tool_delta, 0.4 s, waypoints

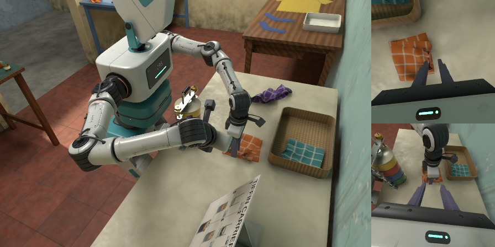R 94 626 613, 40 71 58, 82 0 -57, 49. L 156 812 726, 0 100 0, -41 0 -91, 33. Base. Camera 855, -4 66 75, 100 6 0

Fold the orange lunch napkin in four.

L502488471500500500500 B500500500
